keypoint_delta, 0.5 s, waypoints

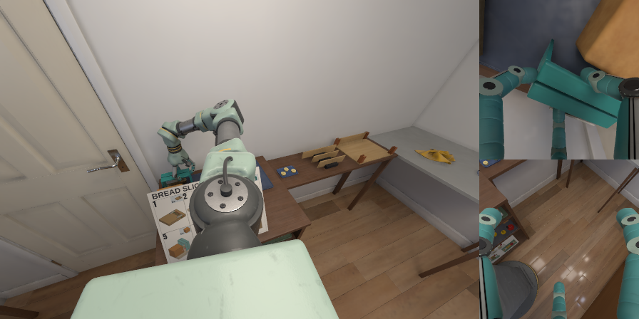R 415 299 -75, 38 67 64, 67 28 -69, 142, tips 0 -82 147, 71 41 147, -71 41 147. L -288 578 574, 0 100 0, -21 0 -98, 60, tips 0 38 146, 32 -18 146, -33 -20 146. Base. Head 80 40. Camera 709, 0 65 76, 100 0 0

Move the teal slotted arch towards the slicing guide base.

R500500500500500499500500500 L500480500502500515496501484t500481495i478513491m522515492 B500500500
